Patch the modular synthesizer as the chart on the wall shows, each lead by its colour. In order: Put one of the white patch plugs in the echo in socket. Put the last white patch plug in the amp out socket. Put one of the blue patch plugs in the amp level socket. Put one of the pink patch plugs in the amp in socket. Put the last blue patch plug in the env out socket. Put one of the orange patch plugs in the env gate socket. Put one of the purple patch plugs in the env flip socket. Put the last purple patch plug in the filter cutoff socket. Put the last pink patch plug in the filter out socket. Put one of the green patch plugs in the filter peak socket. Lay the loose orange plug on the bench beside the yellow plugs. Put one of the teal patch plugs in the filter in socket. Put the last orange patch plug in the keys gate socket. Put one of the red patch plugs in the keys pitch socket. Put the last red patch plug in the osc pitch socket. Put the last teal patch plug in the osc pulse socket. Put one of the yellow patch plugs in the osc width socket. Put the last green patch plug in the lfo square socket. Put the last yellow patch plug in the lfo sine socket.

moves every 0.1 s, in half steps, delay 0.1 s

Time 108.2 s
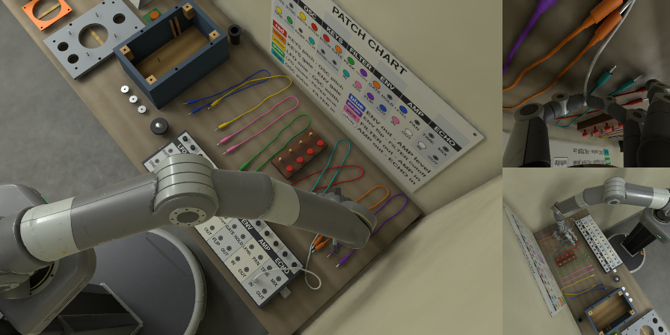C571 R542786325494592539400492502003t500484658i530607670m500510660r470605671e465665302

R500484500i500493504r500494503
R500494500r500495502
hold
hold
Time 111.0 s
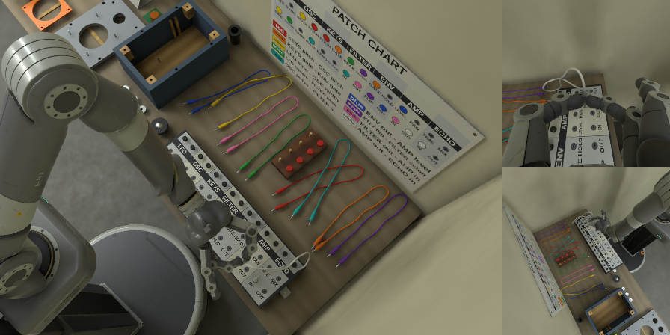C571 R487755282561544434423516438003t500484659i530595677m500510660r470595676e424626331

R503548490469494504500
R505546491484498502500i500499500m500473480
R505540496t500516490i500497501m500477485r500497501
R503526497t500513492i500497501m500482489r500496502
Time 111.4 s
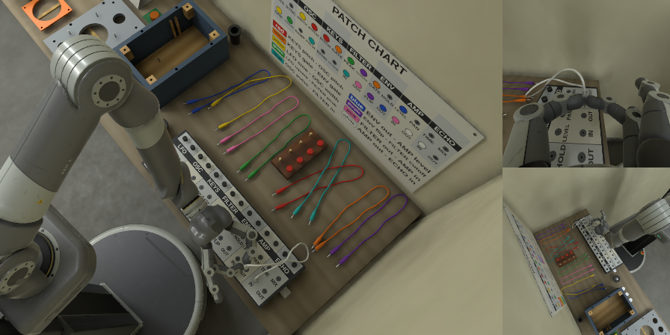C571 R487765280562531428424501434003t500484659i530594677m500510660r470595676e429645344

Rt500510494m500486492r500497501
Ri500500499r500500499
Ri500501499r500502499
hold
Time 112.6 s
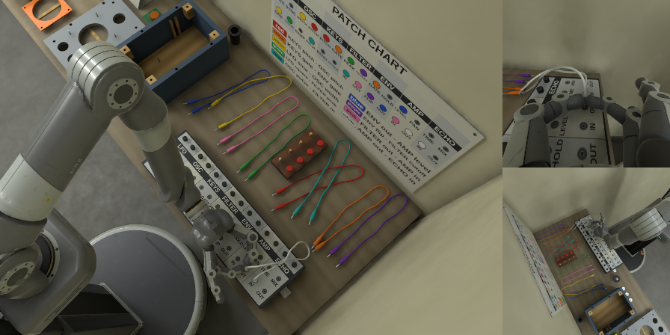C571 R487772280562532429424500434003t500484659i530595677m500510661r470595676e432654348

R500504500t500511493m500485490
Rt500513492m500482488
Rt500515491m500479486
Rt500517489m500477484
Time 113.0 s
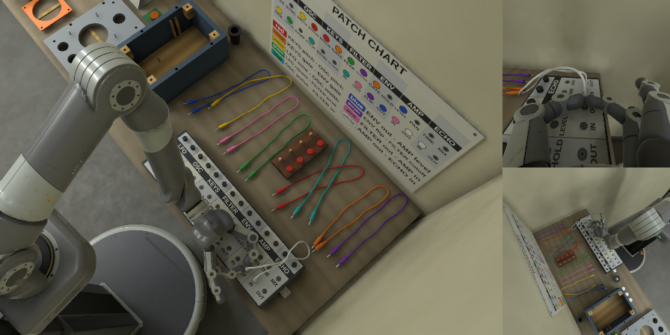C571 R487773280562532429425500434003t500484659i530595677m500510661r470595676e433654347

R500500500t500518488m500474481
hold
hold
hold
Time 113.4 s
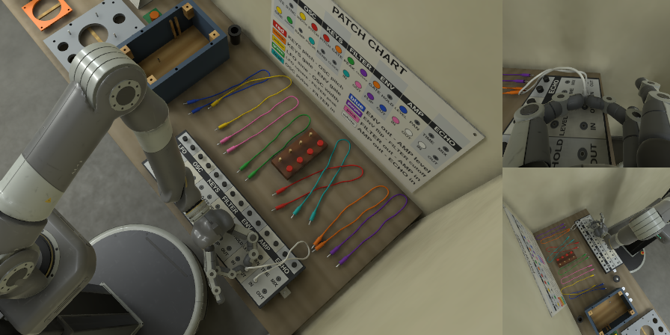C571 R487773280562532429425500434003t500484659i530595677m500510661r470595676e433654347

Rt500517488m500475482
Rt500509495m500487493
Rt500499500m500499500
Rt500498500m500502500
Rt500497500m500503500
Rt500496500m500505500
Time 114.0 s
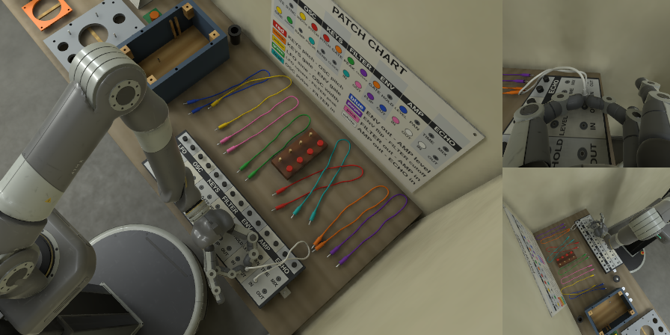C571 R487773280562532429425500434003t500483659i530595677m500510661r470595676e433654347

Rt500496500i500510495m500506500r500510495
Rt500499499i500517491r500517491
Rt500501499i500519489r500519489
Ri500516489r500516489
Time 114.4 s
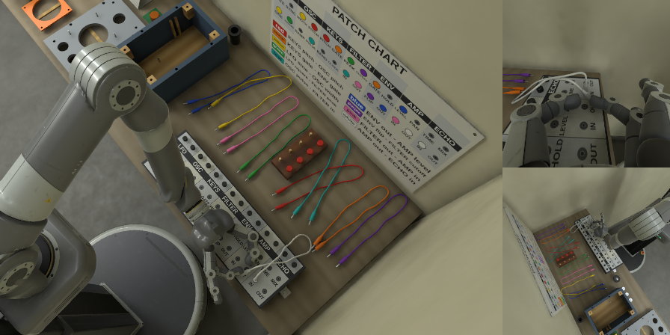C571 R487773280562532429425500434013t500480659i530600674m500515661r470600674e433654347

Ri500511491r500511491
R503496497i500509492r500509492
R506490493i500506495
R508486493502500499500i500504497r500504497
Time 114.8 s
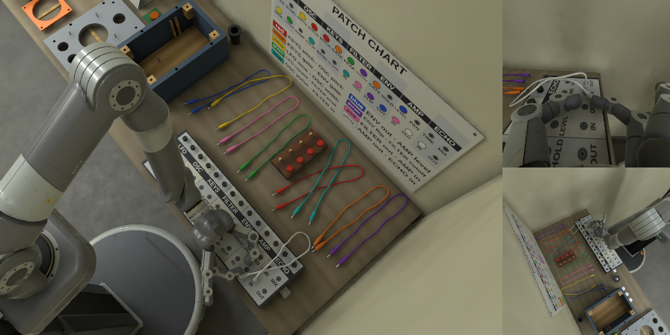C571 R488773280562532429425500434013t500481658i530620660m500517661r470620660e433654347

R508484493
R507486495
R503494497
hold
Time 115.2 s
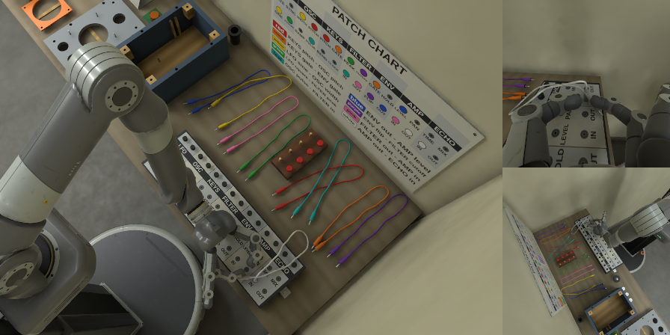C571 R489769278562533429425501434013t500481658i530625657m500517661r470625657e433651345

hold
Rt500501500m500498500
Rt500505500m500494500
hold
Rt500505500m500494499
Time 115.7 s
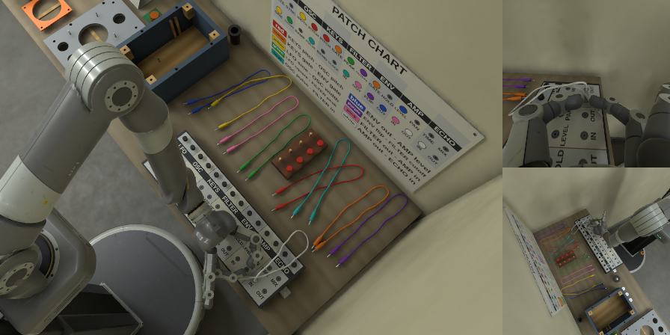C571 R489769278562533429425501434007t500483658i530624657m500513661r470625657e433651345

Rt500504500m500494499
Rt500504500
Rt500504500
Rt500500499
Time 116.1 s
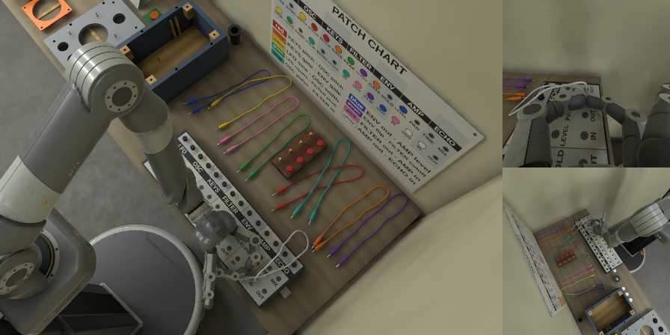C571 R489769278562533429425501434000t500488659i530624657m500508660r470625657e433651345

R500502500t500501498i500498502m500496498r500498502
Ri500495504r500495504
R500504500t500502499i500495505r500494505
R500504500i500496504
R500504500i500496503r500494504
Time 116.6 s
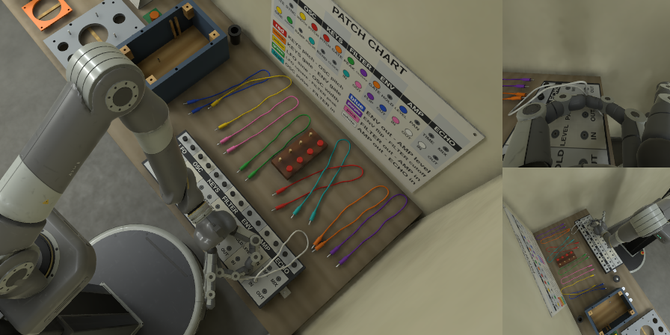C571 R489770278562532429425501434000t500487658i530620661m500507660r470620661e433651345

R500504500i500498502r500495504
R500506500i500497502r500495504
R500506500i500497502r500496503
R500506500r500498501
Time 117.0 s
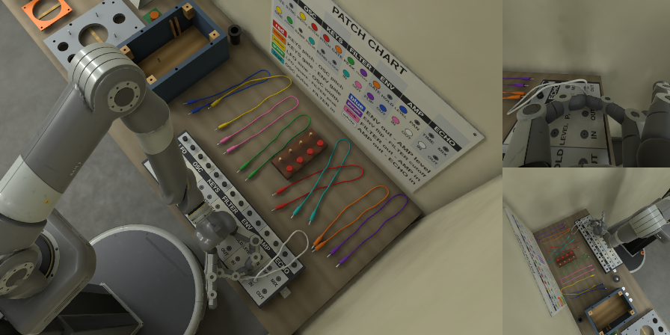C571 R489771278562532429425501434000t500488658i530617664m500507660r470614665e433652346

R500506500i500497502
Rt500501499i500497502r500499501
R500504500i500497502
R500508500m500498499
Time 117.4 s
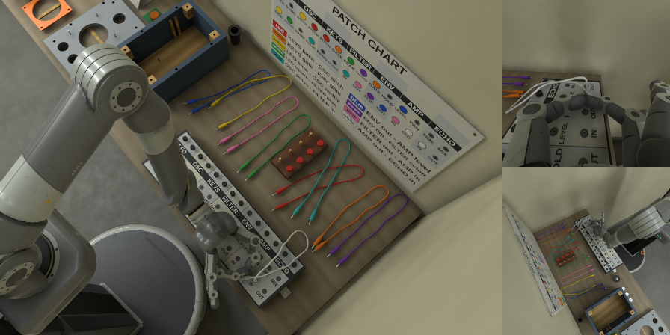C571 R489772278562532429425501434000t500487658i530612667m500507660r470612667e434654346

R500512500r500501499
R500510500
R500506500r500501499
Rr500499500
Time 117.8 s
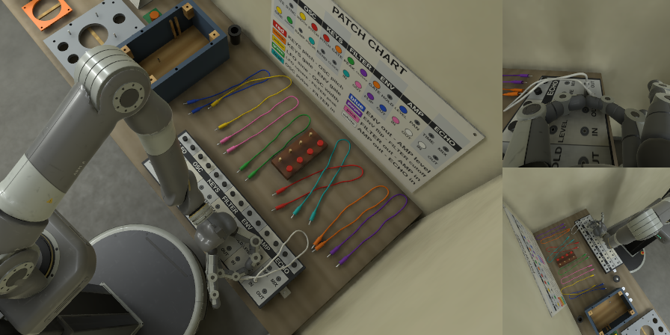C571 R489774278562532429425501434000t500487658i530611668m500507660r470612667e434656347

R500496500r500498501
R500488500
R499486498
hold
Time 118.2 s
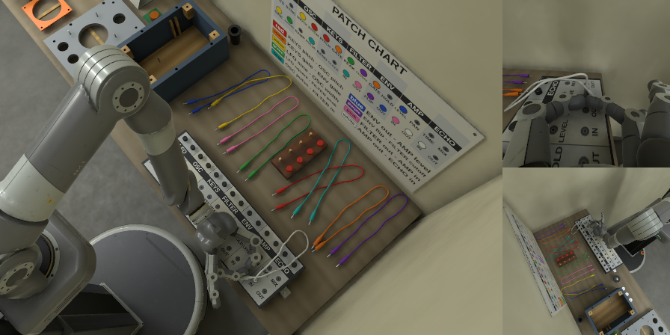C571 R489774278562533429425501434000t500487658i530611668m500507660r470610668e434655347

hold
R499500503
R496494506t500500499i500501499m500500499r500502499
R491486510t500496500i500507495m500505500r500507495e494484496
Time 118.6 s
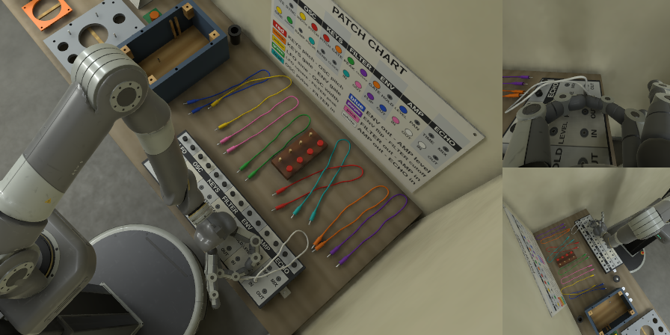C571 R489773278562533429425501434000t500487658i530611668m500507660r470610668e433654346

R488480513t500492500i500512491m500511500r500512491
R487474516t500492500i500512491m500511500r500512491
R485464517
R485456517
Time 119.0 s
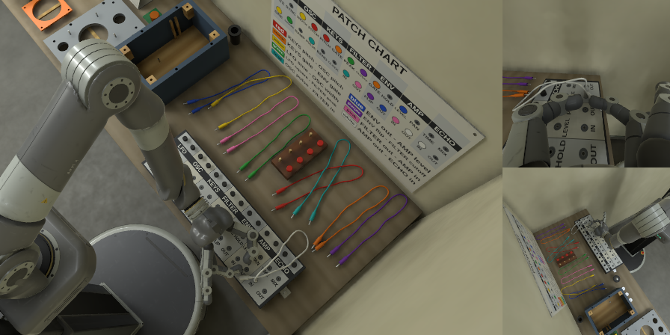C571 R487768281562533429425501434012t500481658i530622660m500516660r470621660e431649346

R489460511t500499500m500501500
R494470507m500499500
R498484505i500501499
Rt500501500
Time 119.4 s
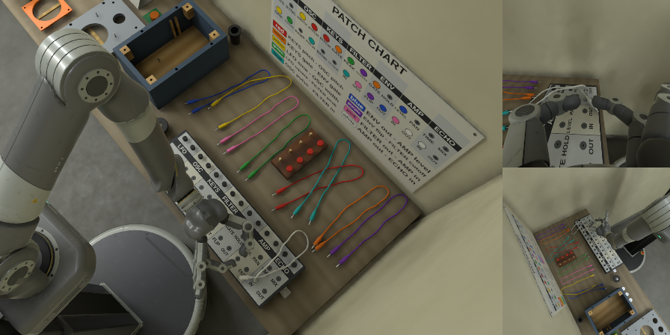C571 R484760284562533429425501434017t500479657i530624658m500519660r470624657e425640344

hold
Ri500502498
R499496498502500499500t500499500m500501500
R499482498509498505500e499458466
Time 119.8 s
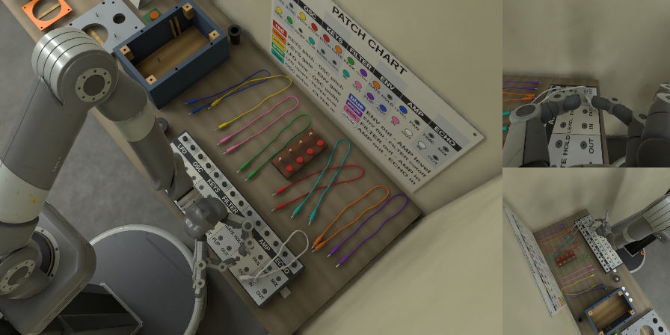C571 R484759284562533429425501434016t500479657i530623658m500518660r470624657e425640344

R501468497518496512500e491422435
R500470496528492517500e477404416
R500476496536490520500e474400398
R500478496539490523500e471402380
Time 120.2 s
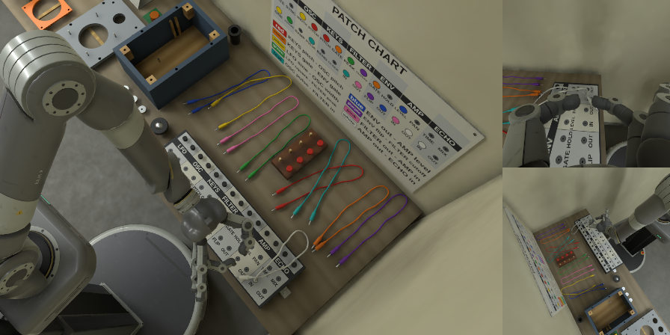C571 R484754284562546436427504432018t500478657i530623659m500519660r470624657e423626332

R501478493540488525500
R499478487539484528500
R496482480537480528500
R497490475535476529500
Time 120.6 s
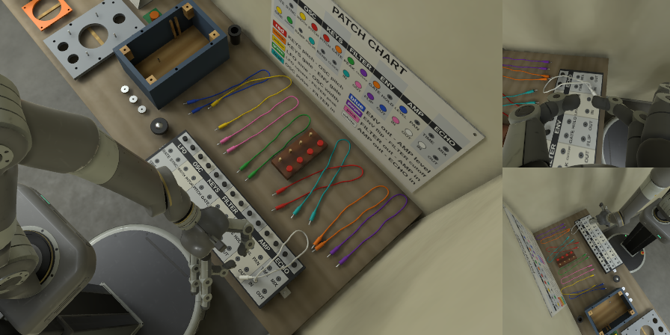C571 R484750282554575463433512427018t500478657i530623659m500519660r470624657e414606306

R499504475532470532500
R501516476527462535500
R503522480518458534500
R503524486510456535500
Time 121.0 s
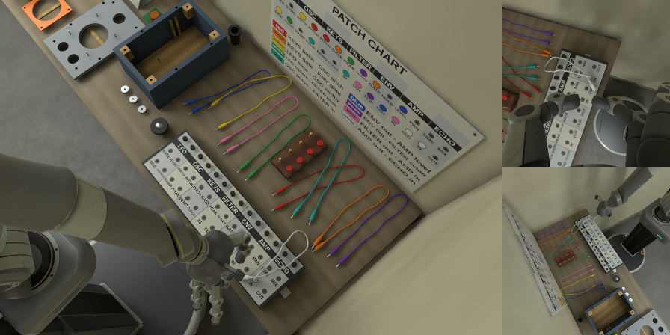C571 R483752278539592493450514415018t500478657i530623659m500519660r470624657e410601288

R503524492503454533500e550524517
R501524493497452531500e550528512
R501522491493452531500
R502520495490456530500
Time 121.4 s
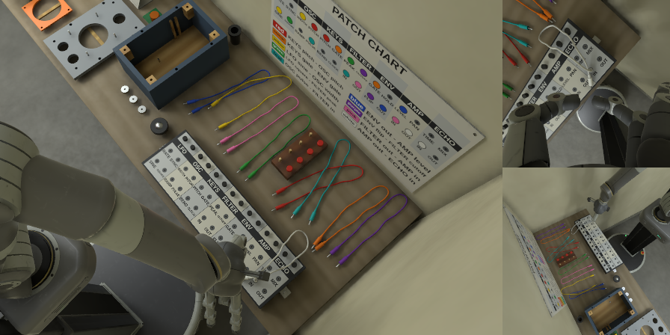C571 R483757276516599503481506402018t500478657i530623659m500519660r470624657e419605290

R503524497492466523500
R500528494494478513500
R500518494496490506500
hold
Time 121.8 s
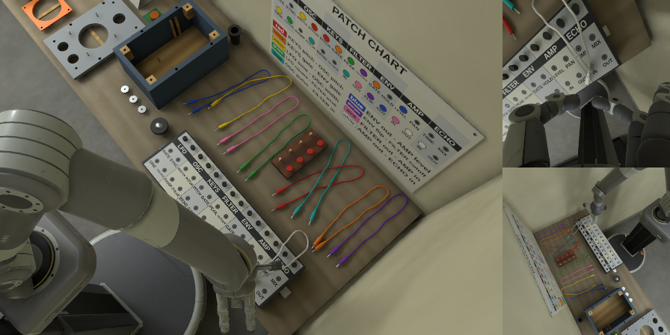C571 R483762275501600500502500400018t500478657i530623659m500519660r470624657e429612295

R499498503500500500500
hold
R502504499500502500500
R508518499500510500500
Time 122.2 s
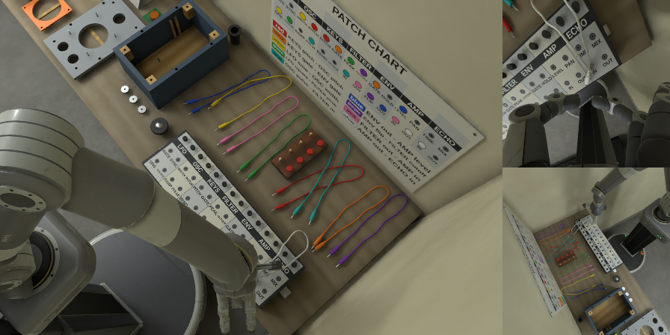C571 R483762274500600499504499400018t500478657i530623659m500519660r470624657e429613296

R515532500500520500500
R521544498500526500500
R523548497500528500500
R514540499500518500500
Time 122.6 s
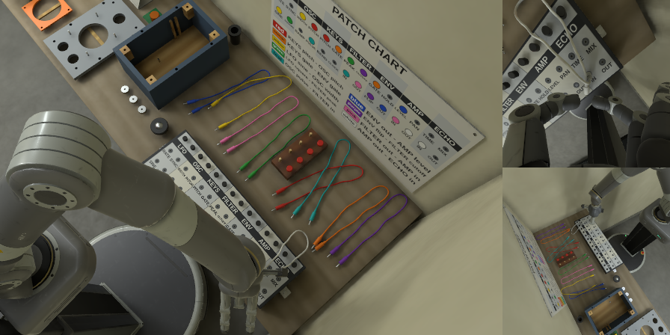C571 R487770274499600499488499401018t500478657i530623659m500519660r470624657e436618298

R506528500
R502518499
R502512499
hold
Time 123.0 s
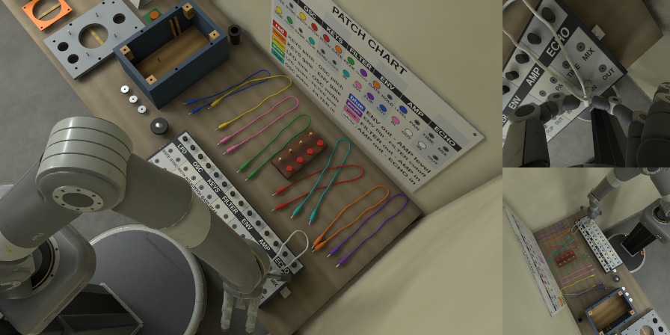C571 R488776274499600499483499402018t500478657i530623659m500519660r470624657e441623298

R500502500
hold
hold
Rt500504500i500502498m500496500
Rt500505500m500495500
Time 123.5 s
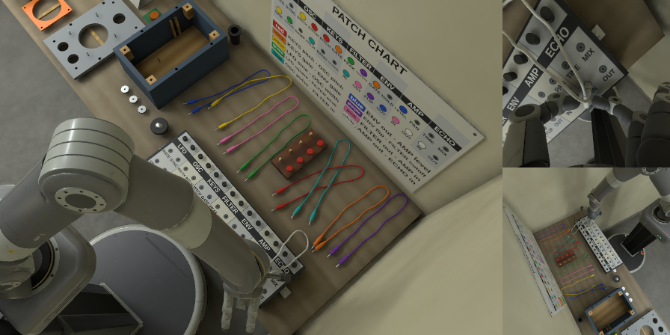C571 R488777274500600499483499402018t500478657i530623659m500519660r470624657e442624298

hold
Rt500504500m500495500
Rm500495500
Rt500500499i500502498m500497498
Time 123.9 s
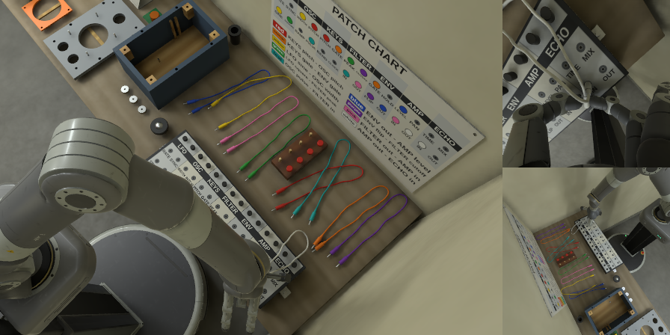C571 R488777274500600499483499402009t500483658i530622659m500515660r470624657e442624298

Rt500504497i500499501m500491494r500497503
Rt500509494i500496504m500485490r500493506
Rt500510494i500493506m500484490r500492506
R500492500t500511495i500491507m500484491r500492506
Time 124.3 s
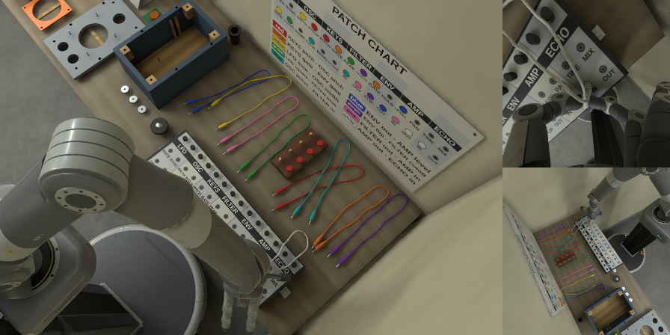C571 R488777274500600499483499402005t500483657i530620661m500512659r470622660e442624298

R500484500i500492506m500484491r500492506
R502474499i500494504r500492505
R502464499m500483491r500492505
R503454501i500496502r500492505
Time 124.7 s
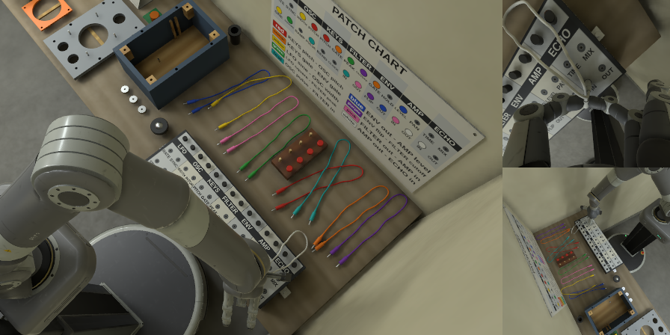C571 R489774274500600499483499402004t500485656i530610669m500512659r470611668e440622298

R503448501i500495503m500483490r500492505
R504442499i500494503r500492505
R504446499i500494503
R502468499
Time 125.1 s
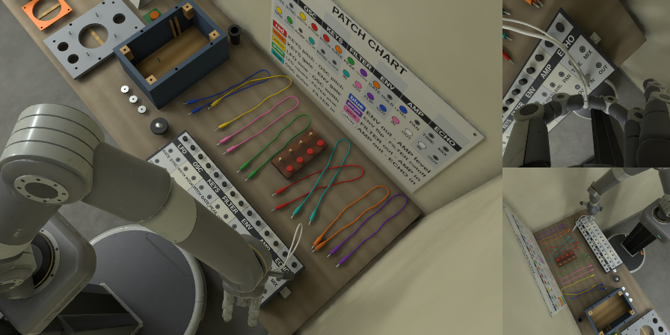C571 R489762274500600499483499402004t500484657i530604672m500512659r470601674e433616299

Ri500495502r500499500
R501500502i500495502
Ri500495502
Rr500498501
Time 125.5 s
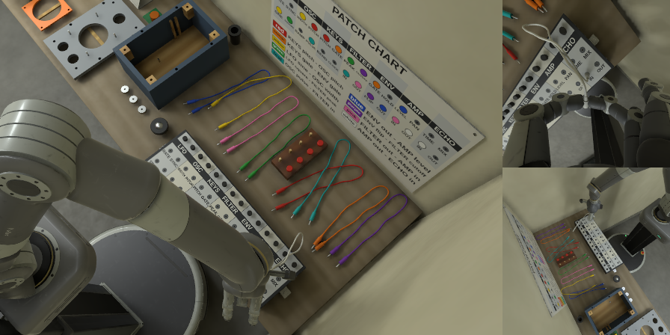C571 R489758274500600499483499402004t500484657i530598675m500512659r470598675e430614299

hold
R500488500503504497500t500514491m500476484
R497468503506512489500t500516490m500474482
R491456504509522479500t500517490m500473481r500499500
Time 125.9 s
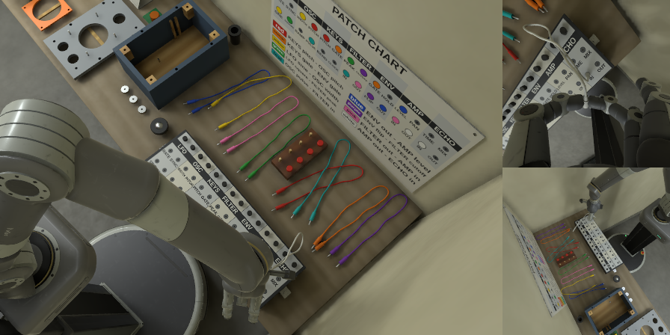C571 R490757274501600500482500402004t500485657i530595676m500512659r470596676e429613299

R489458504513532469500
R489460511513538462500r500499500
R488458513510542461500
R484462519505540464500
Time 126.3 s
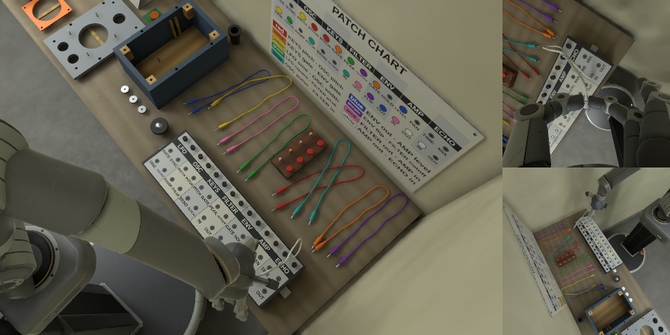C571 R488748276523597506461514409003t500485657i530595676m500512659r470595676e414603291

R483474522496534467500
R484484526491530471500
R493506516483528479500
R504534505474526484500
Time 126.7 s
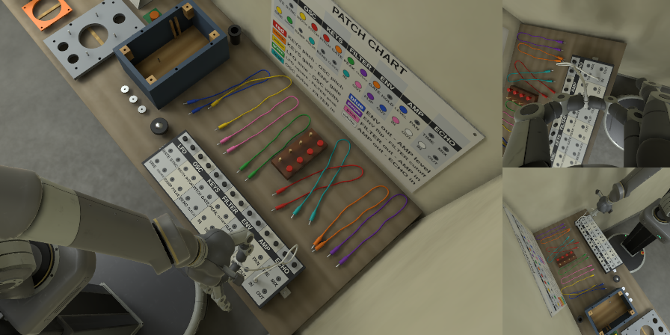C571 R485741280547588495443526422003t500485657i530595676m500512659r470595676e399597285

R512550504467526487500e579538574
R513548501460528486500e587552594
R506542500455528484500e589568604
R505536502455528484500e579582611
